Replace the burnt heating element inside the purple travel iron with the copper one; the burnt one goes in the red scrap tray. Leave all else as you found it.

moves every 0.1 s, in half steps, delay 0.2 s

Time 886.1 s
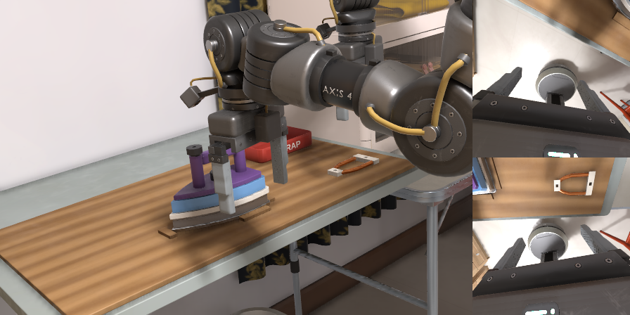C519 R549575523500600500564500576110e600477538 L497582448500600500564500576110e549543392

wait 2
L501500504500506502500
L504500511499512504500
L506502520500522508500
L511502527500532510500
L516504534499542514500
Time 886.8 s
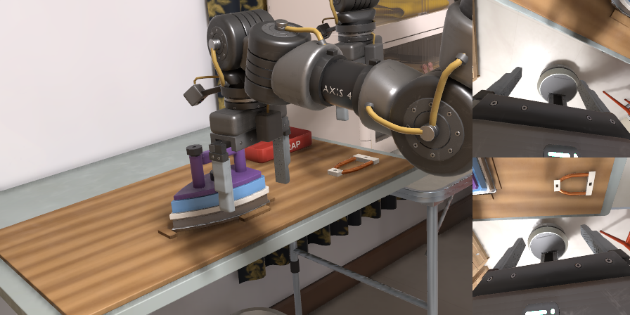C519 R549575523500600500564500576110e600477538 L498582450497600500570502571110e548543392

L521506541497550516500
L530510545497558516500
L539512550497568518500
L551518553496576520500
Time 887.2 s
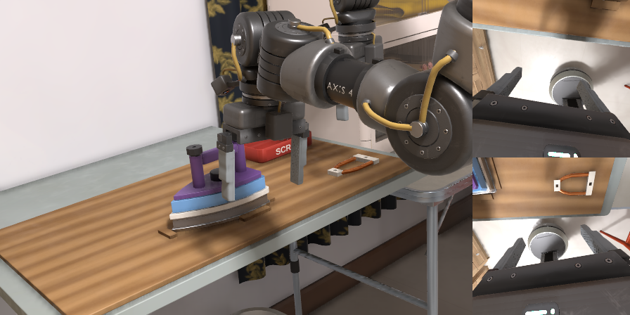C519 R549575523500600500564500576110e600477538 L502583457487599500589511545110e547543392

L559522552494586519500
L564526557498598520500
L550518569505610525500e465494483
L527502579515614527500e443488477
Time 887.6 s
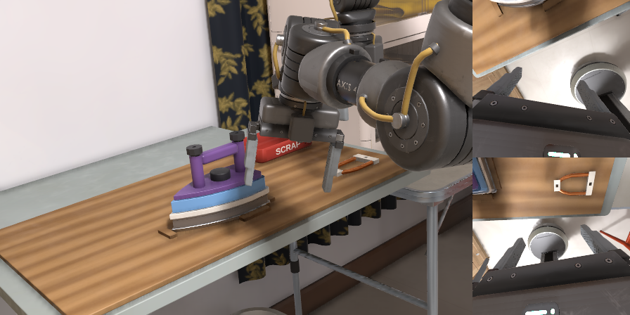C519 R549575523500600500564500576110e600477538 L513587468476597508596525489110e544542391

L504482584525612529500e431480478
L496464585529610530500e425474479
L500450582532612535500e420468480
L517438579531618541500e415458487
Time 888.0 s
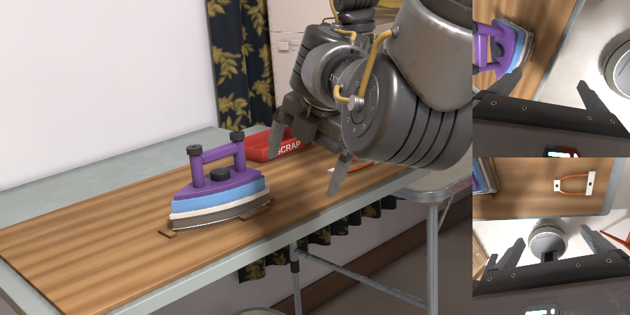C519 R549575523500600500564500576110e600477538 L516586484475588540557547432110e531539387

L535432570530624547500
L554430559530630555500
L564436539530632557500e411428507
L569444513531634559500e412420511
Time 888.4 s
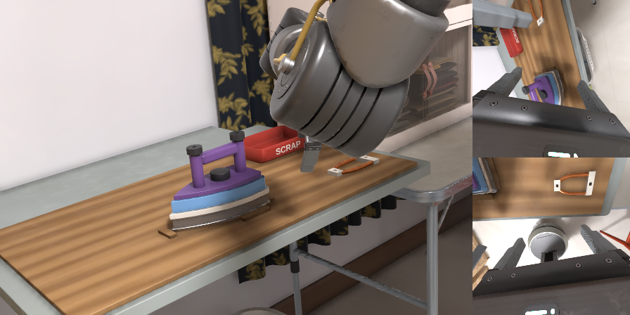C519 R549575523500600500564500576110e600477538 L522574498496573568477566428110e515529386

L566454486530628557500e418414515
L565464470526624556500e430414523
L566472464523620560500e443410542
L564482464518620565500e457404565
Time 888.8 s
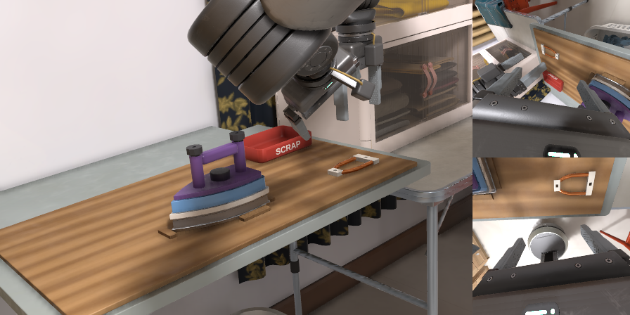C519 R549575523500600500564500576110e600477538 L535565497531565569414550492110e499514388

L556490464515616568500e470398582
L538496463511610569500e484396591
L514500460507604567500e493396586
L488502455502598564500e501398580
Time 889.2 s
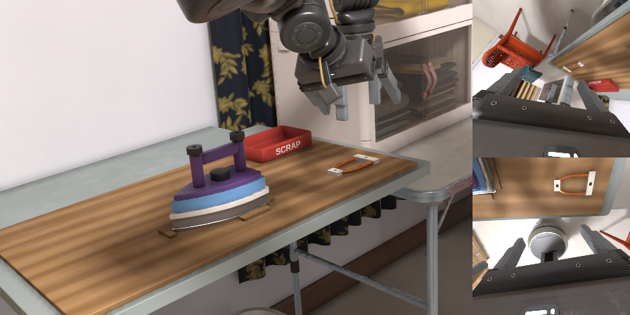C519 R549575523500600500564500576110e600477538 L545564489544577545422508563110e493495402

L466500453499590559500e505402568
L452496454496582552500e509406559
L441492458493574547500e512412551
L436490461490564543500e516420546
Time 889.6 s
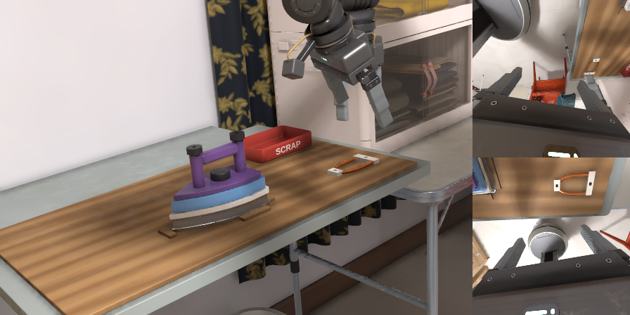C519 R549575523500600500564500576110e600477538 L541564480530593521476486596110e493476415

L437486465489554537500
L441484470488544530500
L446482475489536524500
L457484481490528520500
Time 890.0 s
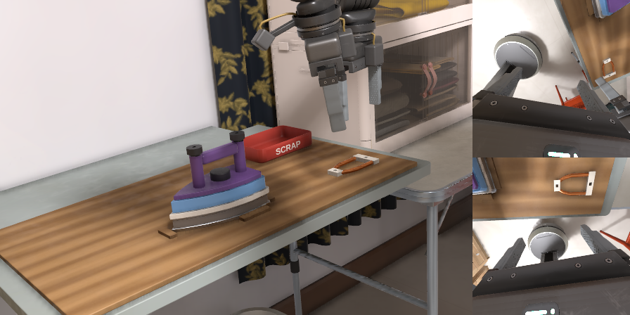C519 R549575523500600500564500576110e600477538 L528562473510599506518492598110e495462422

L470488488493520515500
L481492492e506478509
L493496497497504504500
hold
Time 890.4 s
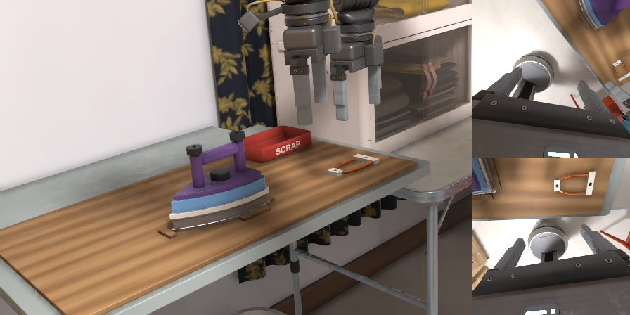C519 R549575523500600500564500576110e600477538 L521559470500600500532500595110e497457425

L502502500500500500500
L500500500
L500500500
hold
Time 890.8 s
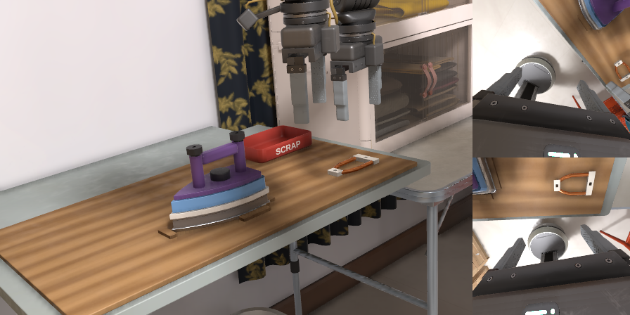C519 R549575523500600500564500577110e600477538 L521559470500600500533500594110e497456425

R500498500
Re502502502 Le498502498
Re501504504 L500498500e498504498
Re503508505 Le496504497
Re503508505 Le498504498
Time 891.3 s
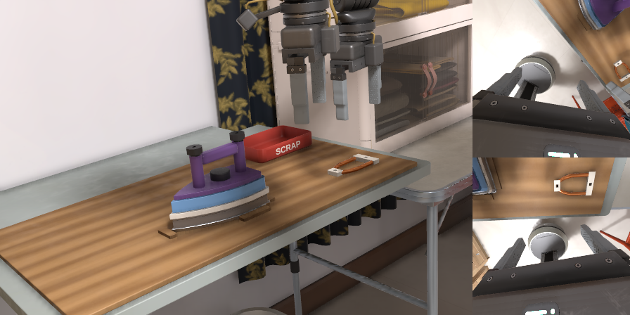C519 R549575523500600500564500576110e600478538 L521559470500600500533500594110e497456425

R500498500e503508507 Le498506498
Re503510507 Le497508495
Re503510507 Le497508495
Re503512507 Le497508495
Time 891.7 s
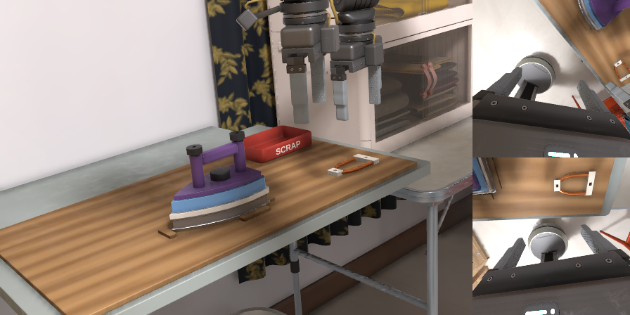C519 R549575523500600500564500576110e601480540 L521559470500600500533500594110e497458424

Re503514507 Le499510496
Re503514507 Le499510494
Re503514507 Le499510494
Re503516507 Le499510494
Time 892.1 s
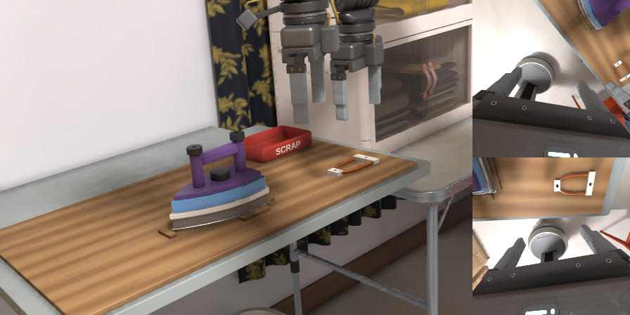C519 R549575523500600500564500576110e601482541 L521559470500600500533500594110e496459423

Re503516507 Le499512494
R500498500e503516505 Le500512492
Re503516505 Le502512492
Re503518505 Le502512492
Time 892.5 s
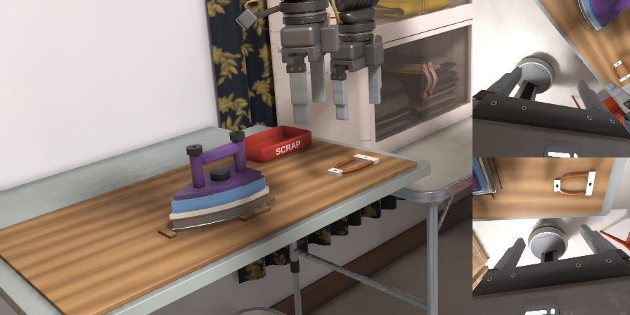C519 R549575523500600500564500576110e602485542 L521559470500600500533500594110e496462422

Re503516505 Le502514492
Re504516503 Le502514492
Re502516502 Le503512493
Re502516502 Le503512493
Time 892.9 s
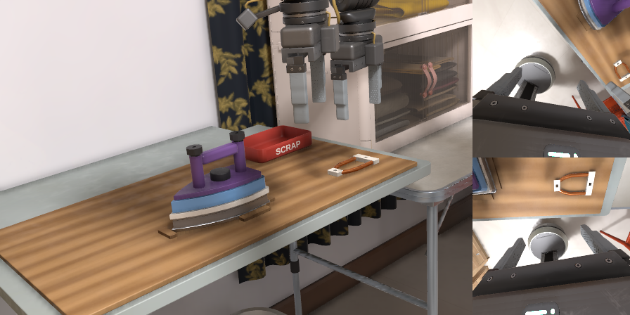C519 R549575523500600500564500577110e603489543 L521559470500600500533500594110e496464420

Re502516502 Le503514493
Re502514500 Le503512493
Re502514500 Le505512493
Re502516500 Le506514491
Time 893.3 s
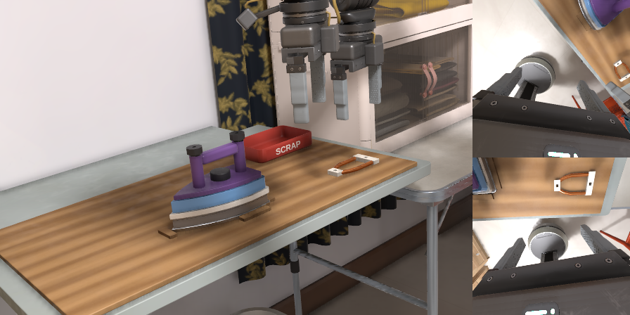C519 R549575523500600500564500577110e603492543 L521559470500600500533500595110e497467419

Re502516500 Le506516491
Re502510498 Le506514491
Re502506498 Le506514491
Re503506496 Le508514491
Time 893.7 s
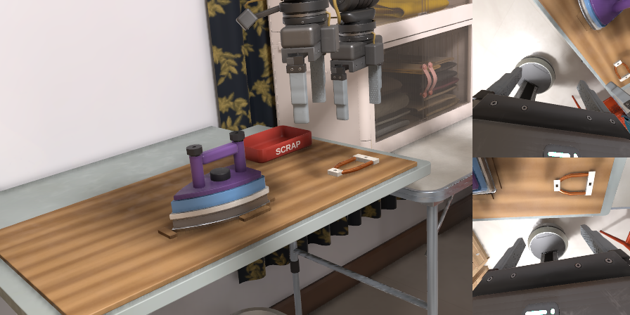C519 R549575523500600500564500576110e604494543 L521559470500600500533500594110e498470417

Re503506496 Le507514493
Re503506496 Le505512493
R500502500e501504496 Le505510495
L500502500
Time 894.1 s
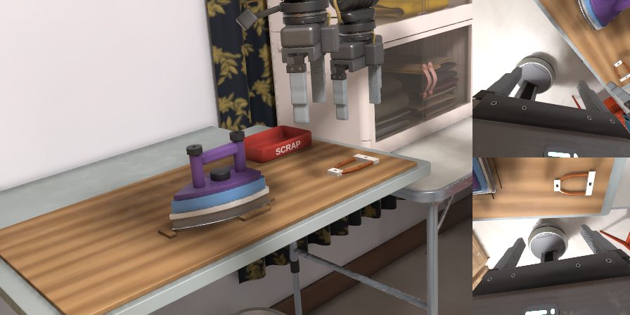C519 R549575523500600500564500576110e604495543 L521559470500600500533500594110e499472415

Re500502498 Le502506498
hold
Re500502498 Le502506498
hold
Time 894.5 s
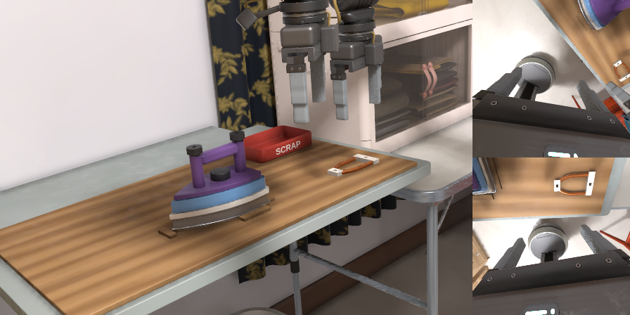C519 R549575523500600500564500576110e604496542 L521559470500600500533500594110e500473415

hold
hold
hold
hold
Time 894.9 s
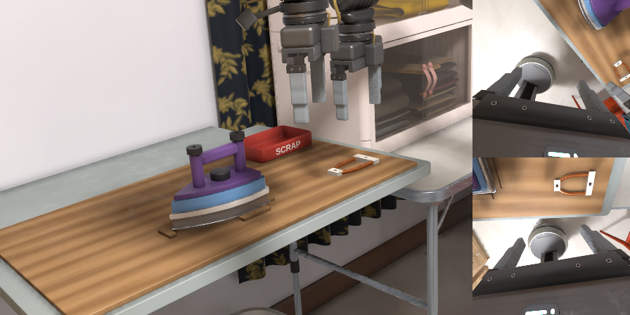C519 R549575523500600500564500576110e604496542 L521559470500600500533500594110e500474415

B504500500
B513500501
B527500502
L495504503 B540500503
B551500504
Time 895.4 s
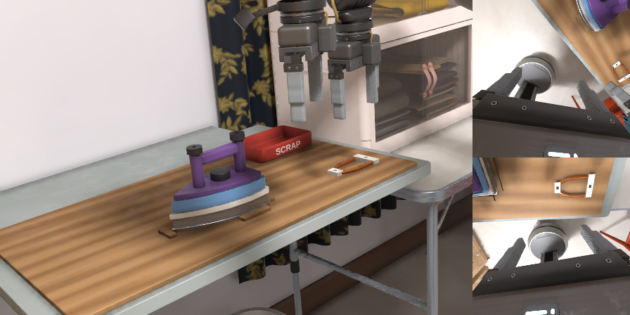C519 R545574526500600500564500577110e600496546 L518558473500600500533500595110e496474418

B559500505
B563500505
B563500505
B562501506
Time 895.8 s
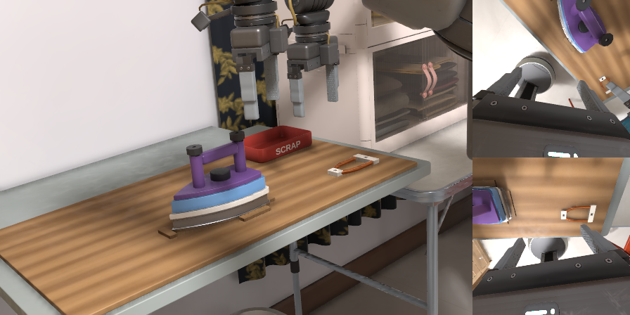C519 R525575541500600500563500577110e581496560 L498559487500600500532500595110e478474431

B557501505
B548500503
B537500500
B526500501
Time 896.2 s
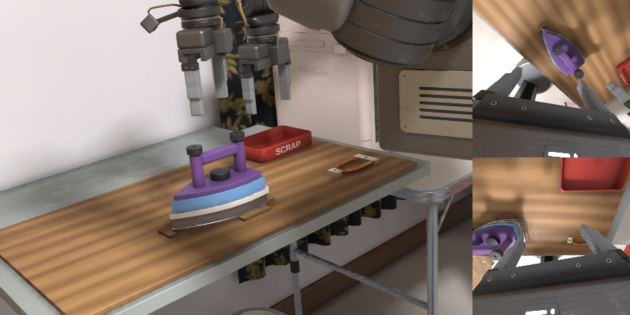C519 R504576554501600500562500578110e560496575 L478560501501600500530500595110e459474444

B512500501
hold
hold
hold
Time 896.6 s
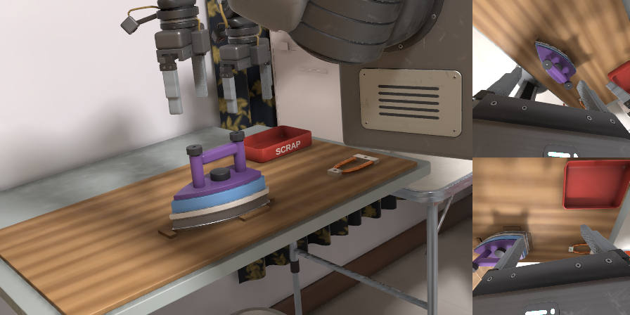C519 R499575559500600500562500578110e554496579 L473559505500600500530500595110e454474448

hold
hold
hold
hold
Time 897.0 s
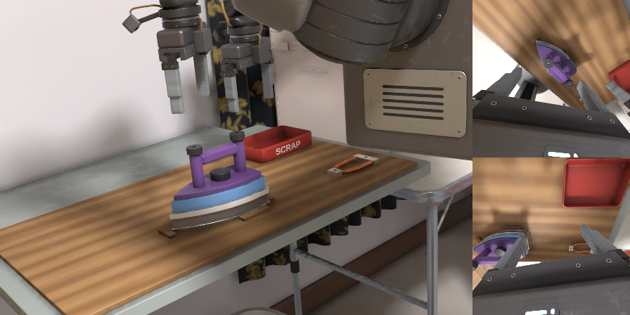C519 R499575558500600500562500578110e554496579 L473559505500600500530500595110e454474448

hold
hold
hold
L500514500500500500460e502500502
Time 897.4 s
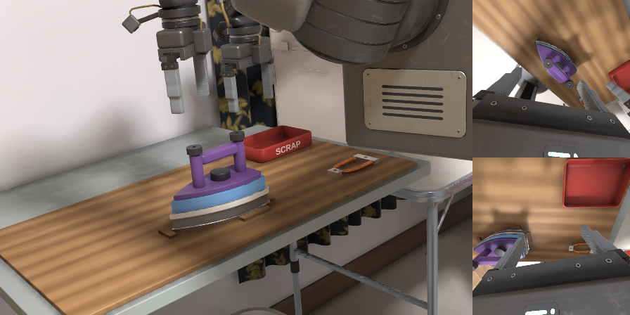C519 R499575558500600500562500578110e554496579 L473559504500600500530500595110e454474448

L500526498500500500460e506496503
L503532496500500500460
L502528498500500500460
L502518498500500500464
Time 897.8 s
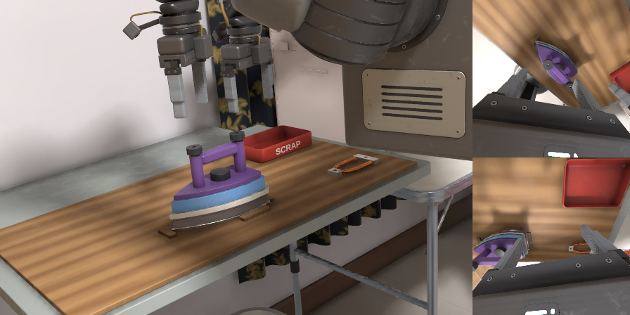C519 R499575558500600500562500578110e554496579 L473563504500600500530500595076e455474449

L500508500
hold
hold
hold
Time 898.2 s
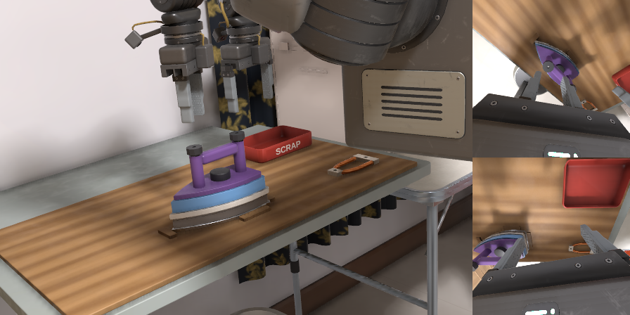C519 R499575558500600500562500578110e554496579 L474566504500600500530500595040e454475449

hold
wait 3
R522498494500492500460e515486507 L495512495
R545496486500484500460e530472512 L490526490500502500500
R576494476500474500460e551452518 L492546488
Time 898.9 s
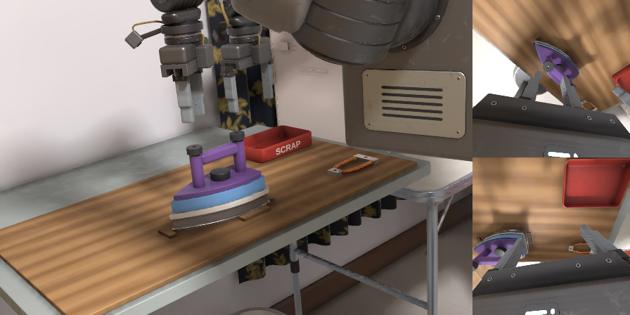C519 R500575558500600500561500579104e555495579 L473566504500600500530500595040e454476449

R596494468500468500460e562438516 L497556493
R611492465500462500464e569434513 L499556496
R609492464498462500500e567450513 L500546500
R589494471498468500500e555472513 L500532500
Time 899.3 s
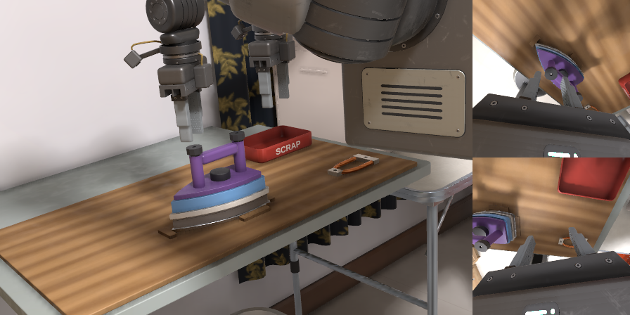C519 R517574553500600501544500590053e566485583 L472576502500600500531500595040e451482450

R565496478498478498500 L500522500
R533498488
R513498494500496498500
L500500500
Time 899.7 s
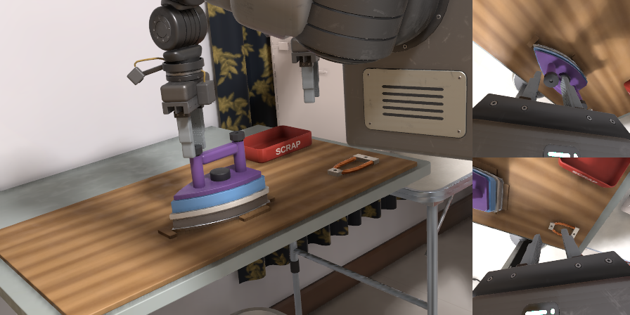C519 R531573548500600500528500596040e574481585 L472581502500600500531500595040e451485451

L500500500
hold
L500500500500492500460
L500500500500474500500
L500500500500442500500
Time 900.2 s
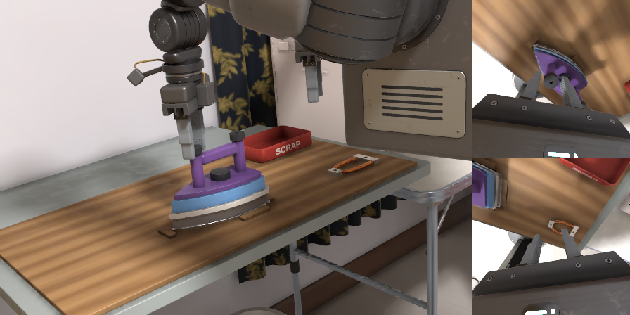C519 R532573548500600500528500596040e574481584 L472581502500600500530500595040e451486451

L500500500500406500500
L500500500500380500500
L500500500502370500500e494510497
L500500500502370500500e500500500
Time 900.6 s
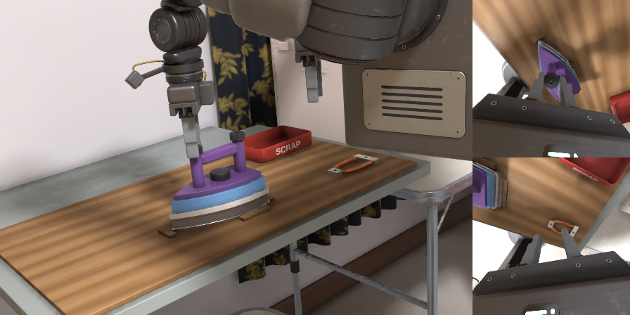C519 R531573548500600500528500596040e574481584 L472581502500600500485500599027e449489451

L500500500500370500500
L500500502502368500500e500494498
L500500502502366500500
L500500502500368500500e500500500
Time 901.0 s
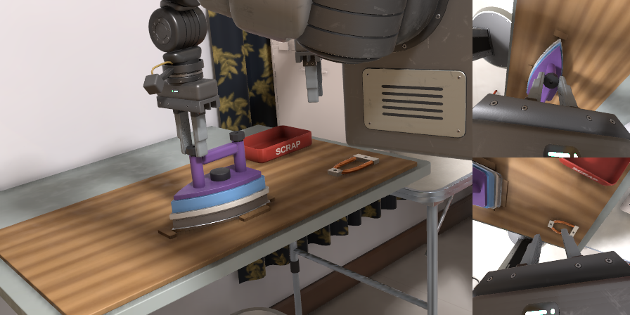C519 R532573548500600500528500596040e574481584 L472581502500600500414500551027e449489451

L500500502500370500500e502496500
L500500502500370500500
L500500502500368500500e500500500
L500500502500368500500e502494500
